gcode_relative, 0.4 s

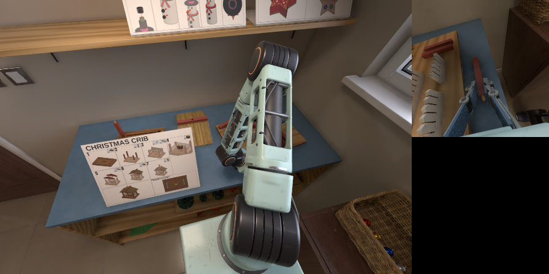R 322 -242 26, 3 -71 -70, -100 -5 0, 17. Base. Head -14 51. Camera -6 117 769, 61 -15 -78, -24 -97 0

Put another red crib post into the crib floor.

G91 G1 X8.7 Y18.8 Z28.3 A2.8 B1.7 C-0.9 S0.2
